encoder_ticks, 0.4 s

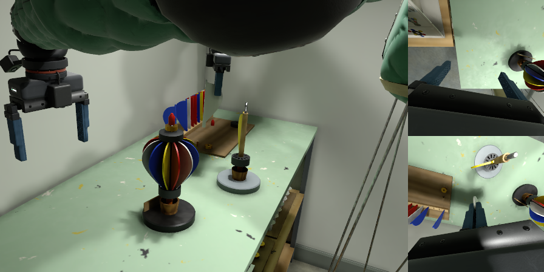R joints 105 17 -129 113 -91 52 50, 632 35 281, 2 1 -100, -67 75 0, 3. L joints -4 81 -9 111 77 -82 22, 579 625 291, 0 0 -100, 0 -100 0, 110. Torso joints 931. Base. Camera 14 948 547, 55 -76 -35, -80 -60 6
3239,2245,585,3331,1016,2645,2612,3,2004,2966,1951,3314,2919,1118,2303,110,931,0,0,2048

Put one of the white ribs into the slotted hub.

3111,2255,736,3404,902,2811,3188,0,2005,2966,1951,3315,2920,1116,2303,110,930,0,0,2048
